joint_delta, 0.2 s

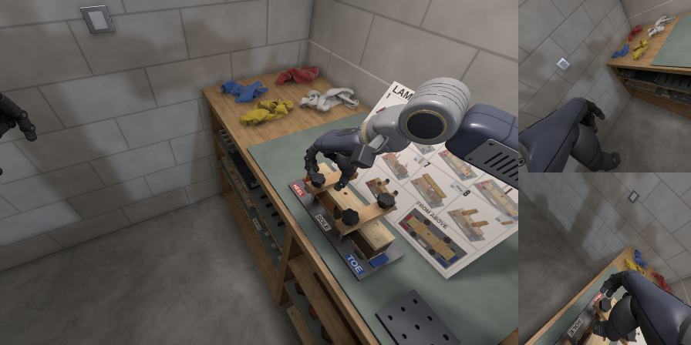R joints 57 93 -77 108 90 -64 11, 469 -142 209, 0 0 -100, 75 66 0, 48, tips 15 15 124, 24 79 125, 6 79 125, -10 40 66, -21 39 60. L joints 89 97 -49 103 96 -92 18, 402 383 342, 0 0 -100, -100 0 0, 44, tips 15 -6 124, 15 -87 125, 6 -44 74, -10 -40 66, -21 -39 59. Torso joints 589. Base. Head 0 46. Camera 113 1 591, 69 0 -72, 0 -100 0

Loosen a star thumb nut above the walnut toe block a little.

R515537482571401484754499t500500500i500501500m500500500r500500500l500500500 Li500500500m500500500r500500500l500500500 B500500500
